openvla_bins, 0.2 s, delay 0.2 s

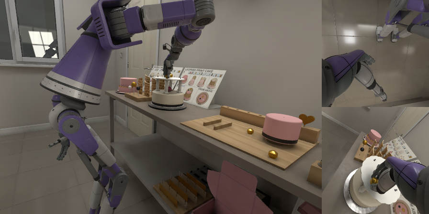R 41 -200 1087, -5 97 24, -32 -24 92, 16, tips 14 31 124, 24 62 125, 6 62 125, -10 40 58. L -629 272 1036, -24 59 -77, -20 -81 -56, 96, tips 15 12 123, 21 -106 124, 4 -106 125, -13 -107 122. Base. Camera 1079, 6 -97 -24

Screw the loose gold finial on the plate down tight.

128 128 128 125 193 145 4 128 127 128 128 129 128 128 128 128 128 128 128 128 128 128 128 128 128 255 128 128 128 128 128 128 128 128 128 128 128 128 128 128 128
